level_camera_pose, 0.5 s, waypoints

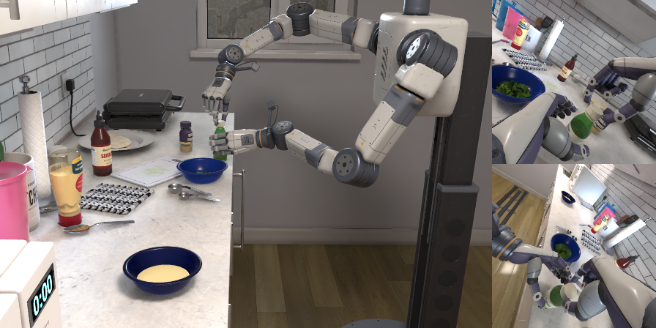R -79 444 1782, 0 100 0, -43 0 -90, 21, tips 15 22 124, 15 72 125, 6 43 73, -10 40 66, -21 39 59. L -69 504 1770, -57 30 76, 81 6 58, 66, tips 15 -5 125, 21 -86 125, 4 -86 125, -12 -87 122, -28 -90 109. Camera 585, 1 32 95, 100 -2 0
R480611696500600500457500410021t500500500i500500500m500500500r500500500l500500500 L483626692443530576581506558066t500500500i500500500m500500500r500500500l500500500

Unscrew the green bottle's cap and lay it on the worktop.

R480612696500600500457500410022t499498500i499502500m500500502r501500501l500501501 L481629694443530577581505558051t500493500i500510500m500510500r500510500l500504500
